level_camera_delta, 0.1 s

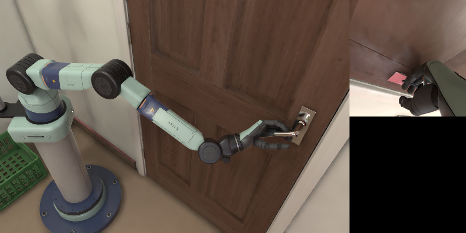R 348 691 560, 88 -10 -47, 42 -30 86, 12, tips 15 33 125, 21 60 125, 4 60 126, -12 61 122, -28 63 109. Camera 1650, 1 72 69, 100 -1 0

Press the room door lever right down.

R484502479500504500501t500500500i500500500m500500500
